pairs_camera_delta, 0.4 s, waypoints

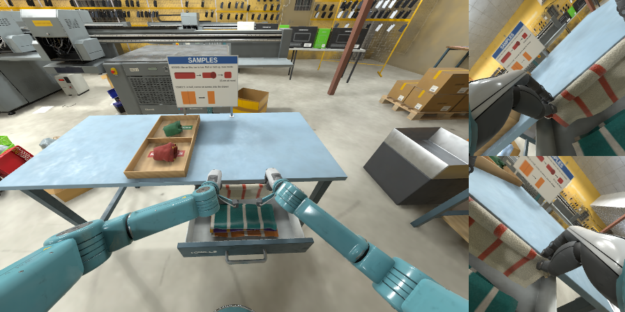R 143 120 670, -1 47 88, -3 -88 47, 3, tips 16 34 125, 22 51 126, 6 52 126. L -70 125 666, -1 47 88, 2 88 -47, 2, tips 16 -35 125, 21 -52 126, 5 -52 126. Base. Head 0 42. Camera 1382, 0 -74 -67

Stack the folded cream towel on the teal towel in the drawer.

R: position x=+1 y=+10 z=+10 rotation rx=+1.6 ry=-0.2 rz=+0.2 grip=-3 thumb thumb_x=+4 thumb_y=+37 thumb_z=-19 index index_x=-3 index_y=-27 index_z=-14 middle middle_x=-1 middle_y=-13 middle_z=-8 | L: position x=+2 y=+9 z=+10 rotation rx=+0.5 ry=+0.3 rz=-0.4 grip=-2 thumb thumb_x=+4 thumb_y=-38 thumb_z=-19 index index_x=-3 index_y=+27 index_z=-14 middle middle_x=+1 middle_y=+13 middle_z=-7 | head pan=+0.1 tilt=-0.1
